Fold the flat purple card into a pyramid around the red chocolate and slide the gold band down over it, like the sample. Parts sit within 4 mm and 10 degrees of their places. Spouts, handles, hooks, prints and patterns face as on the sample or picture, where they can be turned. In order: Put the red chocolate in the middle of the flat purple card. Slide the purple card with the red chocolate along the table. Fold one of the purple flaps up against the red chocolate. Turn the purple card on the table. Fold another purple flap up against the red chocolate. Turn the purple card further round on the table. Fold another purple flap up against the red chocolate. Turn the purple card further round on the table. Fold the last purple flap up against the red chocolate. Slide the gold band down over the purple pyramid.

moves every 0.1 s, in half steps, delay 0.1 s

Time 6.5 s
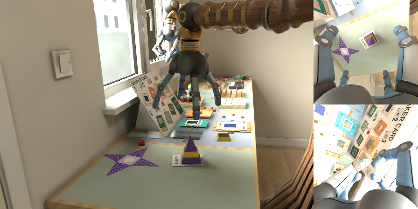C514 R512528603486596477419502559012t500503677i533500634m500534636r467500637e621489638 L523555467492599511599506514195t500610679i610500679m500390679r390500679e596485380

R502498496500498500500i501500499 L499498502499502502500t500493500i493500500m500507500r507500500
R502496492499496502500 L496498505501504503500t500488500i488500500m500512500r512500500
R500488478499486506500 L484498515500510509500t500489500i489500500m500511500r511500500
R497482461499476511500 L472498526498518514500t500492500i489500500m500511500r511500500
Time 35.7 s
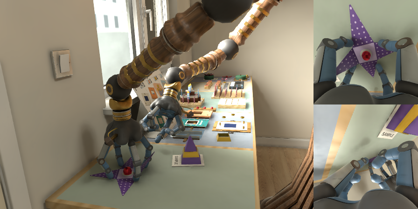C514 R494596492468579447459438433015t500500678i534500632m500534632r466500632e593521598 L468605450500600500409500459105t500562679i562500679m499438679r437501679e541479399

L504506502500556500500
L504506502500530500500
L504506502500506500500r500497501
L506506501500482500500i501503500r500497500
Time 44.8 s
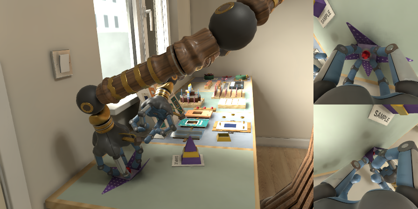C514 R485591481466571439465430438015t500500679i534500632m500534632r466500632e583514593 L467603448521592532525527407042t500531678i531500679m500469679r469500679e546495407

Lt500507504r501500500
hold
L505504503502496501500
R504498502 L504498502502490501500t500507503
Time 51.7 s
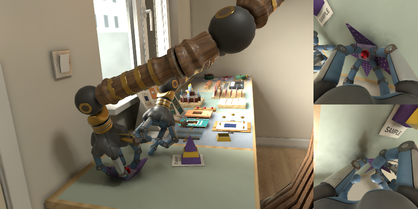C514 R487605482470581450458441431015t500500679i534500632m500534632r466500632e580513585 L465603448520592532525527407039t500528678i531500679m500469679r470500679e546497410

R496506494
R496502494 Lt500508503
R497500492
R497500492497500501500 Lt500508503r497501501
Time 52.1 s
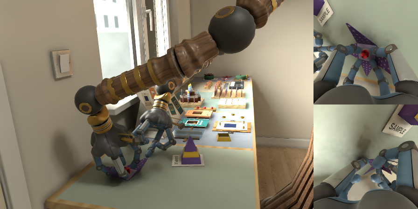C514 R484606481470581449459441430013t500501678i534500632m500534632r466500632e578512581 L465603448521592532525527407040t500529678i531500679m500469679r470501679e546497410

R499500493494500504500t500498501
R500504496488500507500 Lt500508503r497500501
R504504497481500511500
R504504500477498516500e529526514 Lr497499501
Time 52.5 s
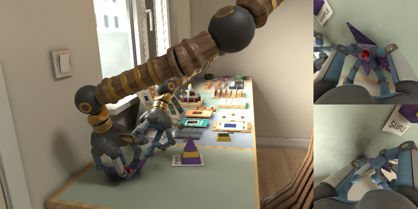C514 R484606480469578446460437433014t500500678i534500632m500534632r466500632e580513582 L465603448520592532525527407041t500530678i531500679m500469679r469502679e546497410

R504504500475500515500
R504502500475500515500t500498501 Lt500508504
R504498497475500515500 Lr498499501
R504494497481500513500 Lr498499501
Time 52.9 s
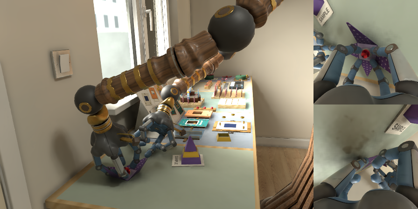C514 R484606481462564434467424444015t500500679i534500632m500534632r466500632e587520586 L465603448520592532525527407041t500530678i531500679m500469679r469501679e546497410

R502488496485500508500 Lr498499501
R501478494490500506500t500501500
R502470492494500504500
R499464488496500503500t500504498 Lr499499501
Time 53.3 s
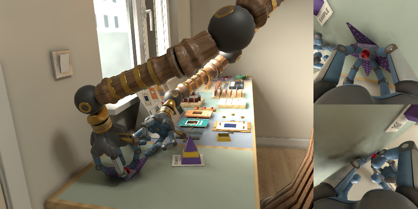C514 R484603481458554427473416453018t500497680i534500632m500534632r466500632e593524587 L465603448520593532525527407041t500530679i531500679m500469679r468500679e546497410

R494460484t500502499
R492456479t500501499e478484505
R491456478e475480501 Lt500509503
R486460473497500501500e476482491
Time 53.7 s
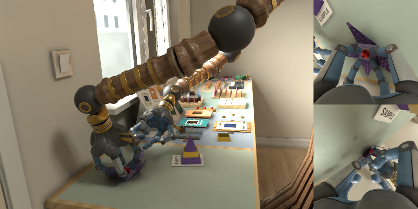C514 R483596478457553427473415454013t500502678i534500632m500534632r466500632e591522588 L465603448520593532525527407041t500530679i531500679m500469679r468500679e546497410

R483462470495500502500t500498501 Lr499500500
R483468465t500497502 Lr499500500
R481474465496500503500 Lr499500500
R480480464496500505500 Lr500500501
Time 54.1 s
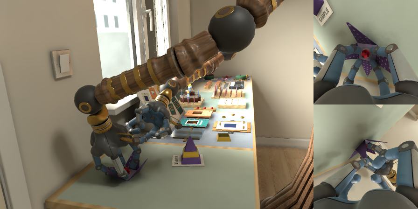C514 R479588471457551426474414456014t500501678i534500632m500534632r466500632e587519586 L465603448520593532525527407041t500531678i531500679m500469679r469500679e546497410

R481488462496500505500 Lt500509504r500501500
R479500461496500503500t500501500
R480508464496502503500
R486508469497502501500
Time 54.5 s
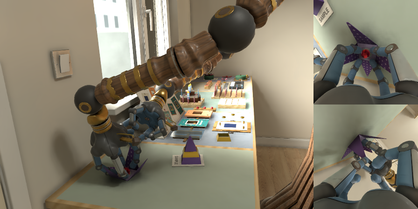C514 R474586463456548424476412458015t500499679i534500632m500534632r466500632e583517576 L465603448520593532525527407041t500531679i531500679m500469679r469500679e546497410

R491506478t500499500
R493502486t500500499
R497502492
hold
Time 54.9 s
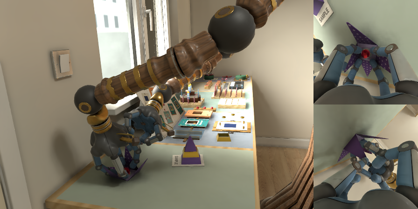C514 R470588457456547424476412460015t500500679i534500632m500534632r466500632e581515567 L465603448520593532525527407041t500530679i531500679m500469679r469500679e546497410

hold
Rt500499501 Lm501499500
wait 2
R504496502 Lm501498500
R506494510503500499500 Lt500508504
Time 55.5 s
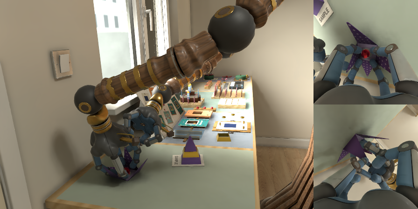C514 R470588456456547424476412460015t500500679i534500632m500534632r466500632e581515566 L465603448520593532525527407041t500530679i531500679m500470679r469500679e546497410

R513494519505500498500
R518492531508500497500e488490548
R524494538510500494500 Lm500501500
R527496546513498491500
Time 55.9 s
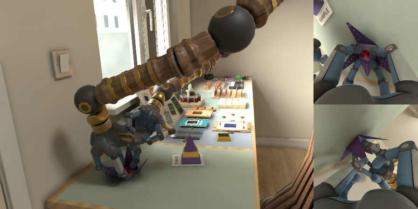C514 R472588460456550426475414456015t500500679i534500632m500534632r466500632e580514573 L465603448520593532525527407042t500530679i531500679m500468679r469500679e546497410

R530500548516498490500
R530502548516500490500
R531504546516500490500e496490540 Lt500509503
R529506545516498490500
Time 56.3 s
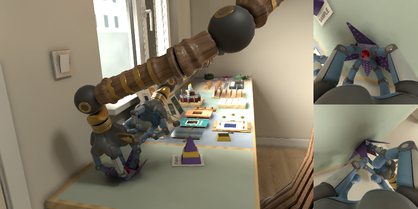C514 R478589470460561432469421448015t500500679i534500632m500534632r466500632e580513585 L465603448520593532525527407041t500530679i531500679m500469679r469500679e546497410

R524508543516498490500
R523508535512500493500 Lt500508503
R518504527509500495500
R511502514 Lr500499500
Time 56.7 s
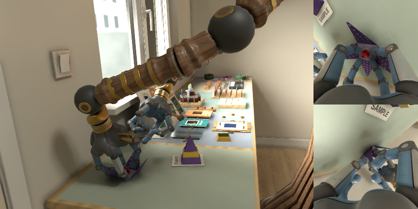C514 R483591479464570439464429440015t500500679i534500632m500534632r466500632e581512593 L465603448520593532525527407041t500531678i531500679m500469679r469500679e546497410

hold
hold
hold
L505502503503496499500
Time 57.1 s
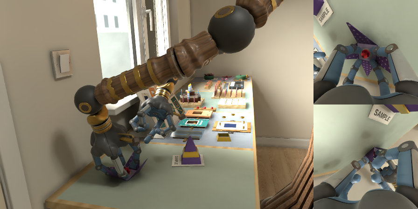C514 R484591481465572440464430438015t500500679i534500632m500534632r466500632e581512594 L465603448520593532525527407041t500530678i531500679m500469679r469500679e546497410

R505500504501500498500 L504494500500494500500
R507500508 L506484501491494505500t500507503r500501500e509494476
R512502512503500499500 L507476503481498511500t500508502i503500500m500497500r497501500
R517504515505502498500 L507472508477500516500t500508499i509500500m500491500r492500500
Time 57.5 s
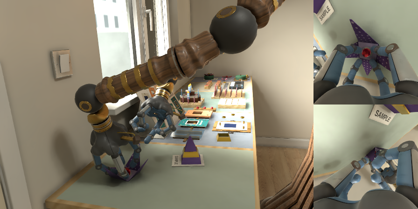C514 R484592482465572440463431438015t500500679i534500632m500534632r466500632e581512595 L465602448519593530528525407047t500536681i531500679m500469679r469500679e547497406

R517504519505502498500 L510478511474500517500t500508498i514500500m500486500r486500500
R516506521506502496500 L508486511473500516500t500510498i517500500m500483500r483500500
R516508521 L506494510473500516500t500513499i518500500m500482500r482500500
R516510521504502495500 L505502504479500512500t500515499i518500500m500482500r482500500
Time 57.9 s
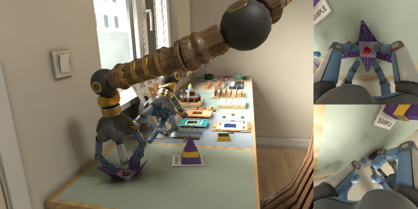C514 R488593486466575444461434436015t500500679i534500632m500534632r466500632e583513597 L466598449507599512526510404070t500547679i544500679m500456679r456500679e551495399

R517510519506502496500e498496508 L505510504487500509500t500511500i513500500m500487500r487500500
R517506515505500498500 L504518502494500504500t500506500
R513502515504500497500 L504524502e491504518
R508502511 L504524502
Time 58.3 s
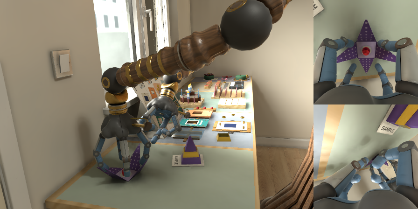C514 R491595490467578447459437434015t500500679i534500632m500534632r466500632e584513600 L466600449500600500526500403103t500561679i561500679m500439679r439500679e551495399

R505500504 L504520502
L504516502
L502510501499504502500
L502506501499520502500
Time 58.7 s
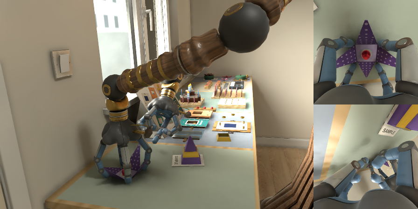C514 R492596491468579447458438433015t500500679i534500632m500534632r466500632e585513601 L466605449501600500526500403104t500562679i562500679m500438679r439500679e551496401

L502506501500540500500
L502506501500564500500
L504506502500584500500e482480505
L504504502500594500500i501503501r498497501
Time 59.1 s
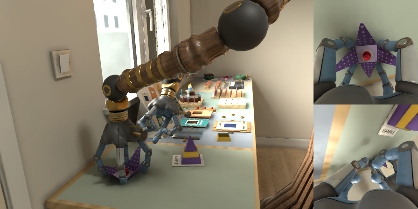C514 R492596491468579447458438433015t500500679i534500632m500534632r466500632e585513601 L466605449500600500498500400104t500562679i562498678m500438679r439502678e550495401

L504504500500596500500m500499501
L504504500500594500500i501503501e484484506
L504506500500594500500r498497501
L504506500500594500500i501503501r499497501
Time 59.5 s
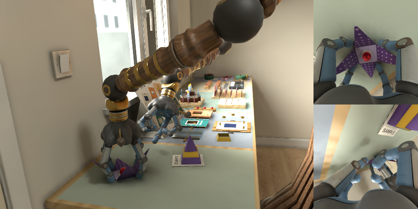C514 R492596491468579447458438433015t500500679i534500632m500534632r466500632e585513601 L466605449500600500434500425105t500562679i562499679m499437679r438501679e547490400

L504506502500592500500m501500500e485484508
L504506502500578500500
L504506502500558500500i501504500m501500500
L504506500500534500500
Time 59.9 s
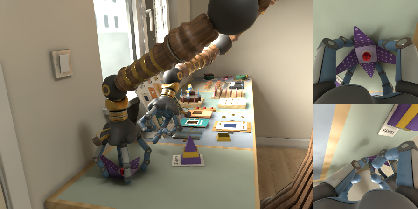C514 R492596491468579447458438433015t500500679i534500632m500534632r466500632e585513601 L466605449501600500402501479105t500562679i562499679m500437679r438501679e544486400

L504506500500510500500
L504506500500486500500r499496500
L504504500500472500500i500502501
L504496500500478500500i500499501
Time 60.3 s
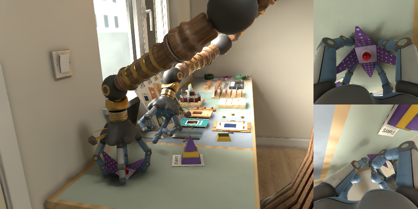C514 R492596491468579447458438433015t500500679i534500632m500534632r466500632e585513601 L466605449501600501401501489105t500562679i563503678m501437679r437498679e544486400

L504484500t500497500i498496501m499503500r503503500
L504468502t500491500i492496500m499509500r509503500e495482493
L504458502t500488500i487498500m500513500r512503500e494476490
L504460502t500488500i487499500m500513500r512502500
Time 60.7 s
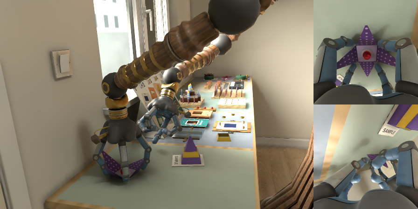C514 R491596491468579447458438433015t500500679i534500632m500534632r466500632e585513601 L466602449500600501402501479098t500558679i560501679m500440679r440498679e544485398

L504470502500496500500t500488500i487499500m500513500r513501500
L502482501500478500500t500488500i487500500m500513500r513500500
L502494501500456500500t500487500i487500500m500513500r513500500
L502500501500430500500t500489500i487500500m500512500r513500500e502516510
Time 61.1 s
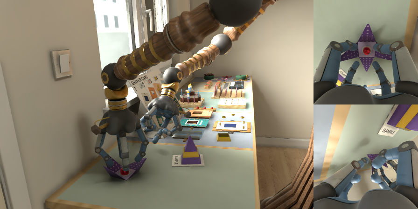C514 R492596491468579447458438433015t500500679i534500632m500534632r466500632e585513601 L466596449500600501404500472066t500542679i544500679m500457679r456500679e545482395

L502498501498412499500t500497499i494500498m500505498r505500498
L504498502498404499500t500498499i497500499m500503499r502500499
L504498502500402500500t500499500i498500500m500502500r501500500e508524511
L502498501500402500500t500495499i494500499m500506499r506500499
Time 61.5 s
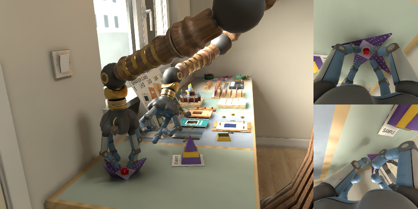C514 R492596491468579447458438433015t500500679i534500632m500534632r466500632e585513601 L466596449501600500438501422047t500534678i533500678m500467678r466500678e547486396

R503500499 L502498501500404500500t500500501i499500500m500501500r500500501
R500504496 L504500502500416500500t500501500i499500500m500501500r499500500e507522512
R497506492502500501500 L504498500500432500500t500498499i496500499m500504499r503500499
R494508488503500499500 L500500500504458495500t500499500i501500500m500499500r500499500
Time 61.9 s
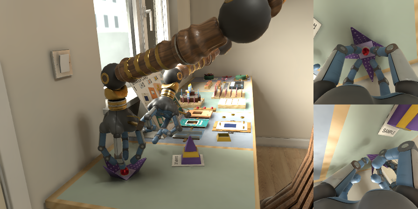C514 R491596490468579447458438433015t500500679i534500632m500534632r466500632e584513600 L466596449500600501504501400043t500532679i530500678m500470678r467500679e550491397

R493510486 L497510501516484490500t500497500i497500499m500503499r504500499
R492512485 L494516499525498485500t500501501i503500501m500497501r500500501
R492512485502500501500 L496518494528500483500i502500501m500498501
R492512485503500499500 L498518495529500481500m500498501
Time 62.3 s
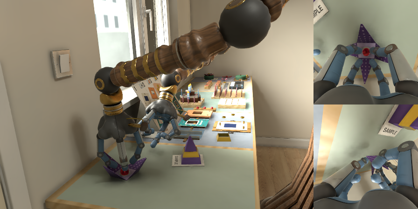C514 R489599487469580448458439433015t500500679i534500632m500534632r466500632e582512595 L465598449507599512523510403039t500530678i529500678m500471678r470500678e550494400

R493512483 L498518495528502483500
R493510486 L498514495521502488500
R494508488502502501500 L503512499512500494500
R496504494 L504508502
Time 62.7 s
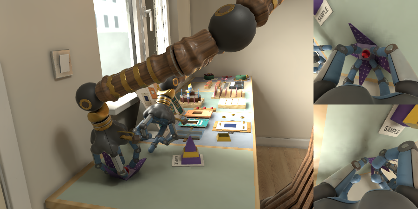C514 R487602483469580449457441432015t500500679i534500632m500534632r466500632e579511589 L464603448520593531525526407042t500531679i531500679m500469679r469500679e546496409

L504508502500500500500
R503500499500500500500
Lt500503502
Lt500504502r499502501
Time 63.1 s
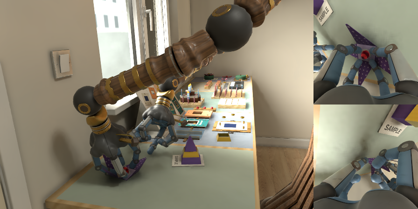C514 R487603482469581450457441432015t500500679i534500632m500534632r466500632e578511587 L464603448521592533525527407039t500528678i531500679m500469679r470499678e545496411

hold
R502498501 Lt500505502
R495504502500498500500 Lt500506503
R485510504500494500500 Lr498503501
R486512502500494500500 Lt500506503
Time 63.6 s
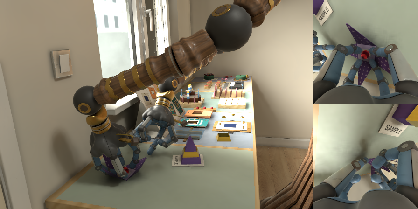C514 R486604482469581450457441431015t500500679i534500632m500534632r466500632e578510586 L464603448521592532525527407040t500529678i531500679m500469679r470499679e545496411

R493508497
R496504494 Lt500507503
R497500492
R497500492499500502500
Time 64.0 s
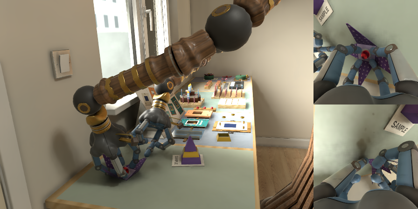C514 R483606481471581449459441430013t500501678i534500632m500534632r465500632e576509581 L464603448521592532525527407040t500529678i531500679m500469679r470500679e544496411

R498500495496500503500 Lt500508503r497502501
R500502496491500505500
R501504498485500508500
R503504499479500512500 Lt500507504
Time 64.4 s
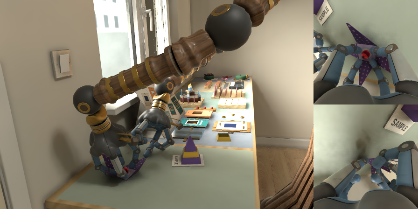C514 R483606481469579447460439432014t500500679i534500632m500534632r465500632e577510582 L464603448521592532525527407041t500530678i531500679m500469679r470501679e544496411

R504504500475500515500t500498501
R504504500475500515500e536534508 Lt500508504
R505502503475500515500 Lr497500501
R505496503478500514500
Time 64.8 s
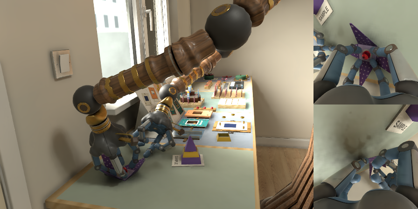C514 R483606481463566435467425443014t500501678i534500632m500534632r465500632e584517585 L464603448521592532525527407040t500529679i531500679m500469679r469501679e544496411

R504490502484502510500
R502482501489502508500 Lt500510503r497500501
R501474498493500505500 Lr497499501
R498466495495500502500t500501499 Lt500510504
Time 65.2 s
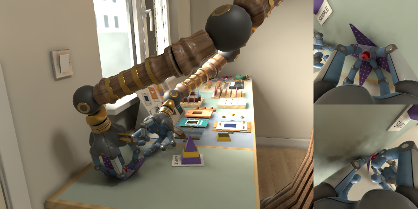C514 R483604481457554428473416453017t500498680i534500632m500534632r465500632e592523587 L464603448521592532525527407040t500529678i531500679m500469679r469501679e544496411

R497462492e487486509 Lt500510504
R495460487t500501499e480480510 Lr498499502
R491456482 Lt500511504r498499502
R489458477499500502500t500501500
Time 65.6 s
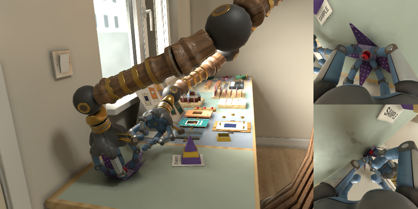C514 R482597479457553427473415455015t500499679i534500632m500534632r465500632e590521589 L464603448521592532525527407041t500530678i531500679m500469679r469501679e544496411

R486460473496500503500t500501500
R486466469 Lt500511504
R483470465496500503500t500499501 Lr497499501
R481476462496500503500
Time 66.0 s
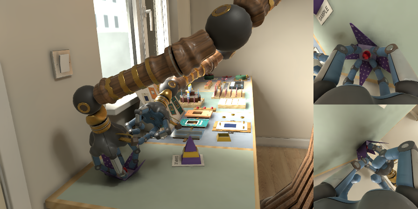C514 R478589473457551426474414456013t500502678i534500632m500534632r465500632e586518587 L464603448521592532525527407041t500530678i531500679m500469679r470500679e545496411

R481484462495500502500t500498501
R481494462496500503500 Lt500512505
R479506461496500503500
R481510466496500503500
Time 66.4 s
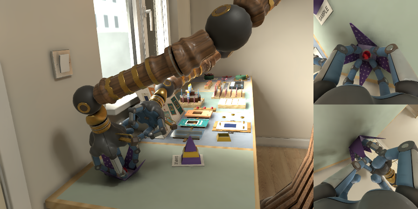C514 R473586464456549424475413458015t500500679i534500632m500534632r465500632e582516578 L464603448521592532525527407041t500530678i531500679m500469679r470500679e545496411

R489508472 Lr497499501
R493504483 Lr497500501
R494502488
R498500495 Lt500512504
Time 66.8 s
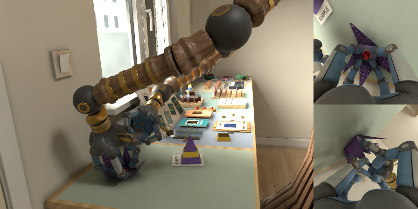C514 R470588458456547423476412460015t500500679i534500632m500534632r465500632e580514567 L464603448521592532525527407040t500530679i531500679m499470679r469499679e544496411

hold
Rt500500499 Lm502497501
Lm503497501
hold
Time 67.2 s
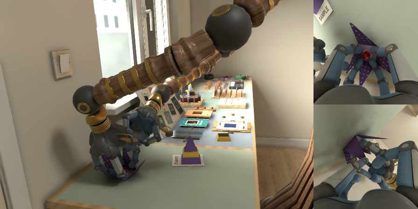C514 R469588457456547423476412460015t500500679i534500632m500534632r465500632e580514565 L464603448521592532525527407039t500530678i531500679m498471678r469499679e544496411

Rt500502500 Lm503496501r498501500
R504496506 Lt500511504
R509494513503500499500t500501500 Lm504496502
R516492523506500496500e488490543 Lm504496502
